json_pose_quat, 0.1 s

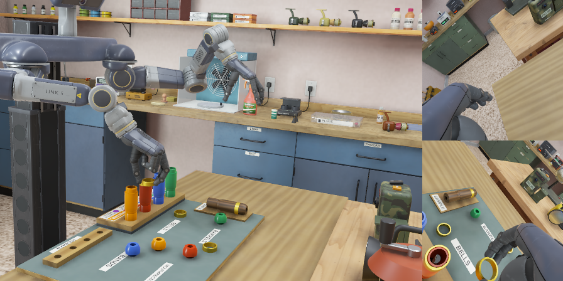R 535 -216 149, 1 0 -100, 87 50 1, 28, tips 15 24 124, 24 68 125, 6 67 126, -10 41 57, -21 40 52. L 560 275 315, -1 0 -100, -99 -17 1, 96, tips 15 12 123, 21 -106 124, 4 -106 125, -13 -107 122, -28 -104 102. Base. Camera 1200 -1142 511, -46 86 -22, 88 48 6
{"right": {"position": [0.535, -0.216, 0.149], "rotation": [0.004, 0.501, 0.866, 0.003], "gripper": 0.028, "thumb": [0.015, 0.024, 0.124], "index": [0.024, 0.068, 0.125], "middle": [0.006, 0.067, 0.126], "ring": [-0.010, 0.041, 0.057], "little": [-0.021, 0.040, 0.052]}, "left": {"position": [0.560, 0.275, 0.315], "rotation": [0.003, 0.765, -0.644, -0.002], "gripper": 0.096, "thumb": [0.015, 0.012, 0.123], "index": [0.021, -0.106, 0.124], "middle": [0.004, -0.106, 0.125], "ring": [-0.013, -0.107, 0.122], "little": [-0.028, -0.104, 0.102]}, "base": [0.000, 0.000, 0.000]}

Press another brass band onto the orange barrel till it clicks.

{"right": {"position": [0.498, -0.229, 0.151], "rotation": [0.001, 0.500, 0.866, 0.003], "gripper": 0.014, "thumb": [0.017, 0.042, 0.120], "index": [0.023, 0.059, 0.123], "middle": [0.006, 0.057, 0.123], "ring": [-0.010, 0.042, 0.056]}, "left": {"position": [0.559, 0.275, 0.315]}}
